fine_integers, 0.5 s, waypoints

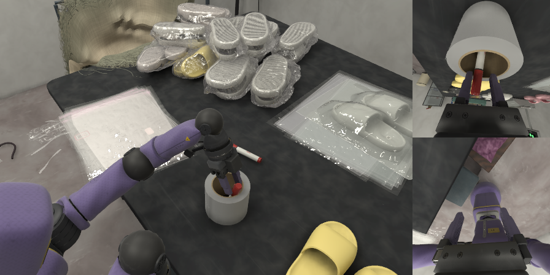R 394 15 135, 0 0 -100, 0 -100 0, 68. L 508 316 111, 35 -21 -91, 52 86 0, 32. Camera 518 -190 744, -11 72 -69, 99 13 -1
39362,1519,13508,31375,19,-46,6800,50808,31584,11068,7338,26291,-1609,3150

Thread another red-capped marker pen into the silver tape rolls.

39362,1523,13508,31374,20,-47,6800,50630,31475,11109,7339,26292,-1607,3150
